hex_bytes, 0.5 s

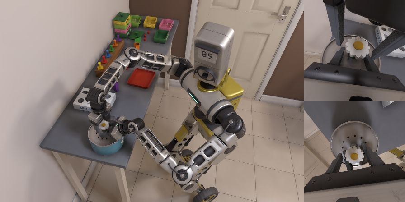R -242 905 684, 0 100 0, 49 0 87, 74. L -240 943 683, -80 53 27, 32 -1 95, 58. Base. Camera 1044, 0 73 68, 100 0 0

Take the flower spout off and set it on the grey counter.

7F780678F800800800A567D27FF81F800800800C54800800800
